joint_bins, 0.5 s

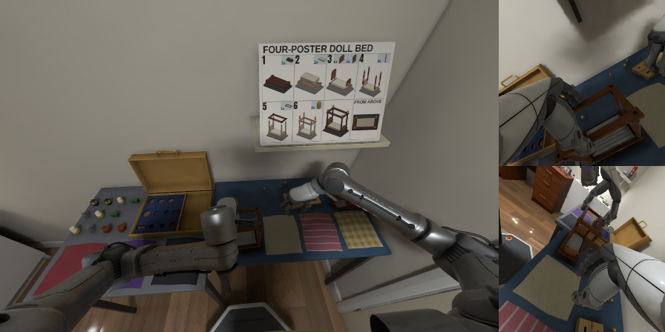R joints 20 53 -33 120 79 -69 -40, 483 -219 154, 0 0 -100, 4 100 0, 32, tips 15 27 134, 26 74 136, 7 75 135, -11 43 71. L joints 30 26 -71 134 -1 -108 88, 438 26 204, 1 -9 -100, -100 -7 -1, 82, tips 10 0 134, 25 -98 135, 7 -99 135, -11 -99 131. Torso joints 862. Base. Head -4 45. Camera 136 -7 783, 70 -5 -71, -7 -100 0

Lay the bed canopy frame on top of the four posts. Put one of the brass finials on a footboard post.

128 128 128 128 128 128 128 78 128 128 128 128 128 128 128 128 128 128 128 128 127 129 127 126 127 131 128 164 128 128 128 128 128 128 128 128 128 128 128 128 128 128 128 128 128 128
